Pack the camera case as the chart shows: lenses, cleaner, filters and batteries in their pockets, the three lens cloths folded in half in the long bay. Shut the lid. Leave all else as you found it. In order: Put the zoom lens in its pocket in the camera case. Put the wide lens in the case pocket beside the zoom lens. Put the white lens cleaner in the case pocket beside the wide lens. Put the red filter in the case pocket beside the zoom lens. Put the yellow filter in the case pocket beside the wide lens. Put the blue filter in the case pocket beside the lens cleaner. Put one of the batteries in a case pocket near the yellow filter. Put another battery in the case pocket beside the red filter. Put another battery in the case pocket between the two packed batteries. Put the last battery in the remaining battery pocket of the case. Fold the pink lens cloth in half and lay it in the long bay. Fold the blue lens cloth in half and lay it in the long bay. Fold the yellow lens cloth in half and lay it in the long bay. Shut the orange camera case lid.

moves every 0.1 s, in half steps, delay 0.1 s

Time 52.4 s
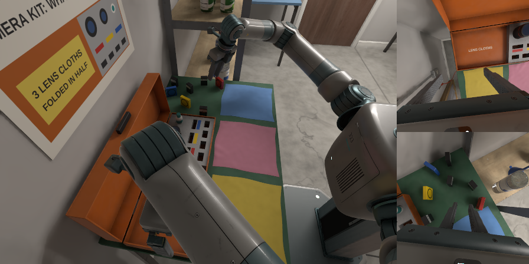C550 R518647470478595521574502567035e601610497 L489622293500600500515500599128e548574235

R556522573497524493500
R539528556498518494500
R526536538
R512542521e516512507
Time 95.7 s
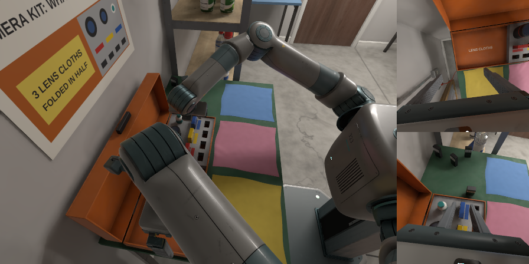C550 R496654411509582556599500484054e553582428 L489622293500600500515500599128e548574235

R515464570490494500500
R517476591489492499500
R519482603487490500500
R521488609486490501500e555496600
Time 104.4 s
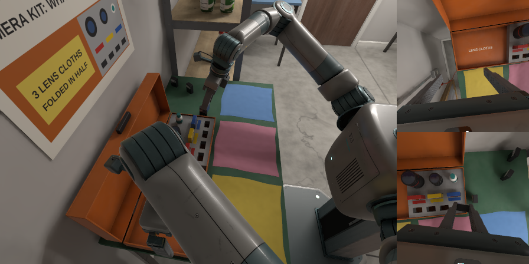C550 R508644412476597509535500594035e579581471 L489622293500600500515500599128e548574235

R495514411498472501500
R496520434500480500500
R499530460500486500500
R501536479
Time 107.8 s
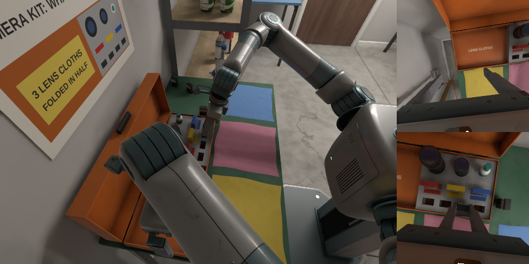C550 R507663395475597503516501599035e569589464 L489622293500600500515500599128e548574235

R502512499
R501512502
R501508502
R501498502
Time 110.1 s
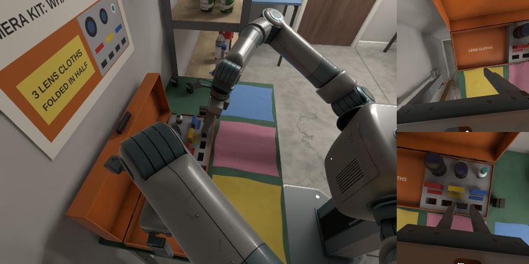C550 R507655395474597504516500599041e570585464 L489622293500600500515500599128e548574235

R489454560500518500497e524486517
R482466583500524500500e527494524
R479478602500530500500e529500530
R475484612500534500500
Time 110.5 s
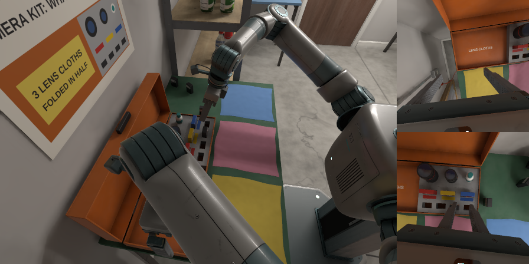C550 R505648405475597506526500597038e574583467 L489622293500600500515500599128e548574235

R473486619500536500500
R474488621500536500500
R472490622502534499500
R474494621503534500500e516514523
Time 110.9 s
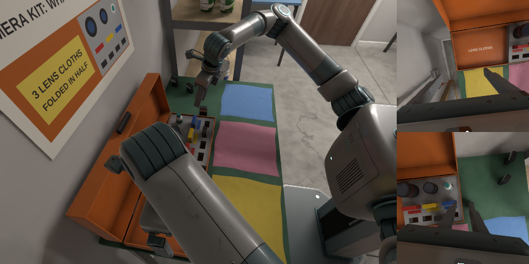C550 R500646424477597510544501590038e579584472 L489622293500600500515500599128e548574235

R474498621503532500500e513512520
R473502619501532502500e512514518
R474506621501530502500e508518517
R473508619501530502500e503520513
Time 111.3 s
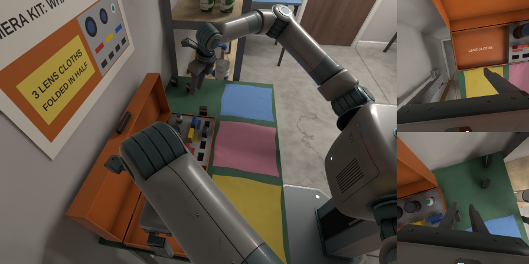C550 R495646443479597515559500581038e582586476 L489622293500600500515500599128e548574235

R474510618501528502500e498520510
R475510615500528500500
R477514603501524502500
R481520587503522500500
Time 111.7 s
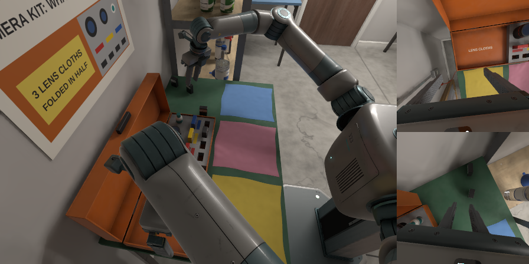C550 R491647462482597517571500570038e583589479 L489622293500600500515500599128e548574235

R486530565503516500500
R489536544
R493542526
R496546514
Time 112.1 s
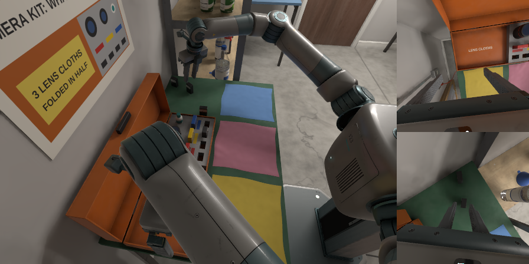C550 R488653472484597520577500564038e582593479 L489622293500600500515500599128e548574235

R496546508
R497548505
R498544504
R498538504
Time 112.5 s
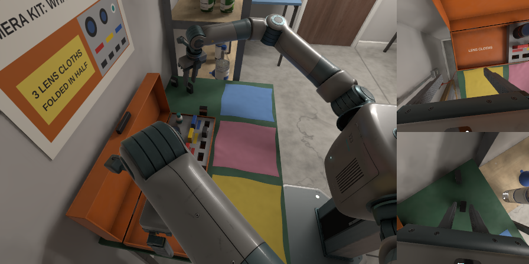C550 R487660474484597520577500564038e581597481 L489622293500600500515500599128e548574235

R498530501
R500520500
R500510500
hold
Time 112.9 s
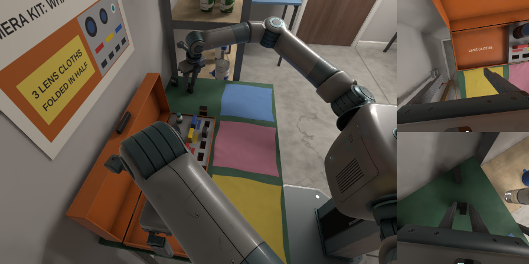C550 R487665474484597520577500564038e581599481 L489622293500600500515500599128e548574235

hold
hold
R502498499500502500497
hold
R502498499500500500497
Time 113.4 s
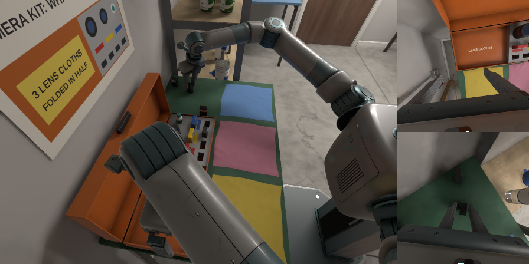C550 R487666475484597520577500564035e581600481 L489622293500600500515500599128e548574235

R502498499500500500497
R502498499500500500497
R503498497500500500497
R503498497500500500497
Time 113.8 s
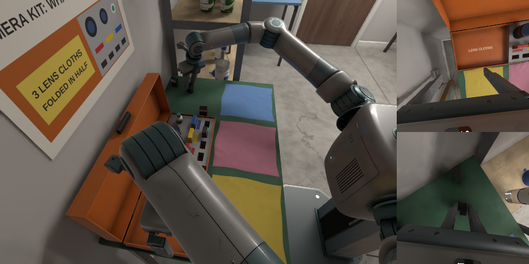C550 R487666474484597520577500563029e581600481 L489622293500600500515500599128e548574235

R502498499500500500497
R503496500500500500497
R503496500500500500497
R502498499500500500497
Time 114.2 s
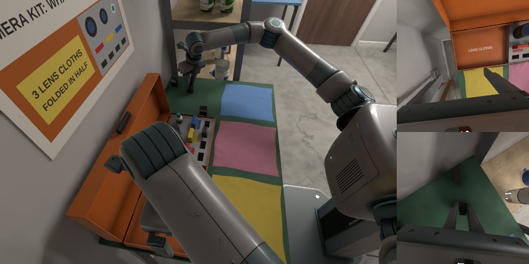C550 R487666474484597520577500564023e581600481 L489622293500600500515500599128e548574235

R502498499500500500497
R502498499500500500497
R502498499500500500497
hold
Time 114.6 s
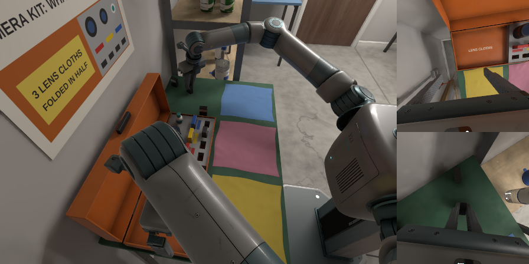C550 R487666474484597520577499563019e581600481 L489622293500600500515500599128e548574235

R502498499501500502497
hold
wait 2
R502490499e495494494
R502482499e497490493
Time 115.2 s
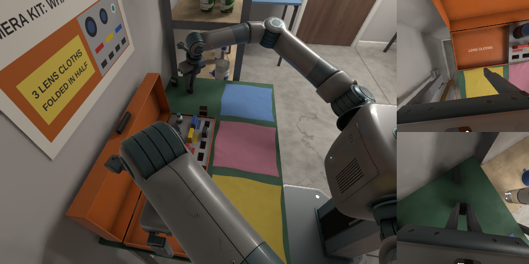C550 R487666474484597520577500564019e581600481 L489622293500600500515500599128e548574235

R502468499e495484491
R503454500e497482490
R503438500e496478488
R502430499e496474485
